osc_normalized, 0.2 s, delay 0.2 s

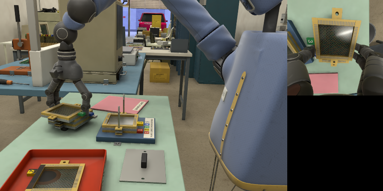R 712 -31 64, 0 0 -100, 93 -37 0, 107, tips 0 -66 177, 15 62 178, -15 63 178. Base. Camera 455 829 379, -1 -96 -29, -100 0 3

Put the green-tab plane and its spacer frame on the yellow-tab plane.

[-0.019, 0.001, 0.223, 0.001, -0.001, 0.070, -0.20, 0.000, -0.007, -0.001, 0.000, 0.006, 0.000, 0.000, 0.012, 0.000, 0.000, 0.000, 0.000]
